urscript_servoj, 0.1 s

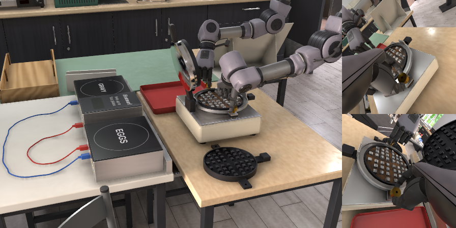R joints 15 4 73 -142 73 109, 500 -106 131, 0 -1 -100, 45 90 0, 9, tips 14 29 124, 22 63 124, 5 44 71, -11 40 64, -27 37 57. L joints 29 5 51 -142 96 66, 492 127 131, 0 1 -100, 33 94 1, 9, tips 12 -30 123, 22 -63 125, 5 -44 70, -11 -41 62, -27 -38 56. Torso joints 635. Base. Camera 1037 1306 747, -23 -86 -45, -97 26 0
servoj([0.2600, 0.0730, 1.2714, -2.4713, 1.2778, 1.9072]) # right
rq_move(231) # right
set_thumb([0.014, 0.029, 0.124]) # right
set_index([0.022, 0.063, 0.124]) # right
set_middle([0.005, 0.044, 0.071]) # right
set_ring([-0.011, 0.040, 0.064]) # right
set_little([-0.027, 0.037, 0.057]) # right
servoj([0.5108, 0.0853, 0.8952, -2.4825, 1.6708, 1.1580]) # left
rq_move(232) # left
set_thumb([0.012, -0.030, 0.123]) # left
set_index([0.022, -0.063, 0.125]) # left
set_middle([0.005, -0.044, 0.070]) # left
set_ring([-0.011, -0.041, 0.062]) # left
set_little([-0.027, -0.038, 0.056]) # left
set_torso([0.635])
set_base([0.000, 0.000, 0.0000])

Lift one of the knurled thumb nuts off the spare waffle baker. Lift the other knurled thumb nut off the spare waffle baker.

servoj([0.4341, 0.0632, 1.0093, -2.4439, 1.5149, 1.4272]) # right
rq_move(255) # right
set_thumb([0.017, 0.048, 0.118]) # right
set_index([0.021, 0.048, 0.119]) # right
set_middle([0.005, 0.044, 0.068]) # right
set_ring([-0.011, 0.040, 0.062]) # right
set_little([-0.027, 0.037, 0.056]) # right
servoj([0.3264, 0.1222, 1.1623, -2.3814, 1.4279, 1.6363]) # left
rq_move(255) # left
set_thumb([0.017, -0.046, 0.119]) # left
set_index([0.021, -0.048, 0.119]) # left
set_middle([0.005, -0.044, 0.067]) # left
set_ring([-0.011, -0.041, 0.059]) # left
set_little([-0.027, -0.038, 0.055]) # left
set_base([0.000, 0.000, -0.0002])
